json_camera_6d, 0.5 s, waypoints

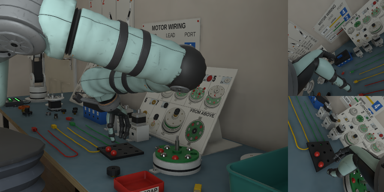R -78 122 937, 0 99 15, 56 -12 82, 31, tips 13 17 105, 20 61 105, 5 61 106. L -338 -212 1157, 0 99 15, -64 11 -76, 81, tips 13 10 103, 18 -89 104, 3 -90 105. Base. Camera 339, 0 -99 -16
{"right": {"position": [-0.078, 0.122, 0.937], "rotation": [-0.831, -0.084, 0.550, 0.557, -0.123, 0.822], "gripper": 0.031, "thumb": [0.013, 0.017, 0.105], "index": [0.020, 0.061, 0.105], "middle": [0.005, 0.061, 0.106]}, "left": {"position": [-0.338, -0.212, 1.157], "rotation": [0.765, 0.101, -0.636, -0.644, 0.114, -0.757], "gripper": 0.081, "thumb": [0.013, 0.010, 0.103], "index": [0.018, -0.089, 0.104], "middle": [0.003, -0.090, 0.105]}, "base": [0.000, 0.000, 0.000]}

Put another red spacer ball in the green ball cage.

{"right": {"position": [-0.092, 0.128, 0.948], "rotation": [-0.840, -0.087, 0.536, 0.543, -0.127, 0.830], "gripper": 0.032, "thumb": [0.013, 0.018, 0.105], "index": [0.020, 0.061, 0.105], "middle": [0.005, 0.061, 0.106]}, "left": {"position": [-0.338, -0.212, 1.157], "rotation": [0.765, 0.103, -0.636, -0.644, 0.118, -0.756], "gripper": 0.081, "thumb": [0.013, 0.010, 0.103], "index": [0.018, -0.089, 0.104], "middle": [0.003, -0.090, 0.105]}, "base": [0.000, 0.000, 0.000]}
